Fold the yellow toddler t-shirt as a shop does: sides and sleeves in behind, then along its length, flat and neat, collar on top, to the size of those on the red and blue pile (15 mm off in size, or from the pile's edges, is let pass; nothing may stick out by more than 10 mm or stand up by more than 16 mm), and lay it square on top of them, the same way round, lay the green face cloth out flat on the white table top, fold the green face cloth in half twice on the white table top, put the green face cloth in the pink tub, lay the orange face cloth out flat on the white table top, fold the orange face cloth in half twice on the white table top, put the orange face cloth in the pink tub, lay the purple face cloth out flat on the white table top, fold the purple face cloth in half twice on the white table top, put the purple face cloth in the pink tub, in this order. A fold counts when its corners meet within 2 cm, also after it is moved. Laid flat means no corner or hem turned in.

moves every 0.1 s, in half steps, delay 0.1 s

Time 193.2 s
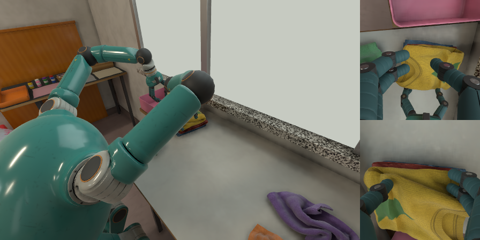C534 R502633442526595516419531450080t500451646i512548647m488548647e509552366 L468609470522597514581474553030t500524646i512477646m488477646e383551478

hold
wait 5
R500504500
R500506500
R500508500
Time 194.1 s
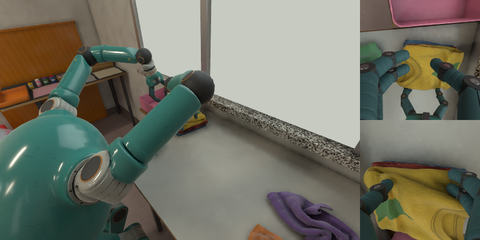C534 R502633442527595516419531450080t500451646i512548647m488548647e509552366 L468609470522597515581474553030t500524646i512477646m488477646e383551478

R500508502
R500508502
R500508500
hold
